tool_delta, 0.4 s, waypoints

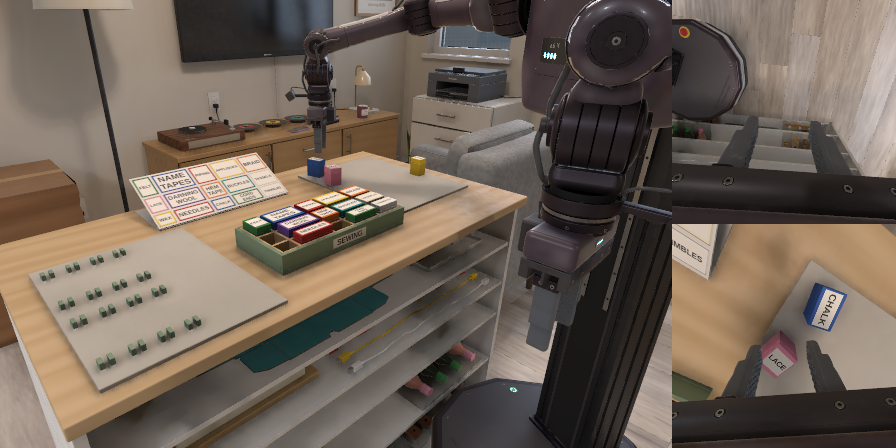R -47 349 1331, 0 100 0, 19 0 98, 45. L 229 299 401, 0 100 0, -72 0 -69, 51. Base. Camera 467, 0 41 91, 100 0 0

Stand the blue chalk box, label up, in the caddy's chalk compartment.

R528552520500500545500 L500500500 B500500500
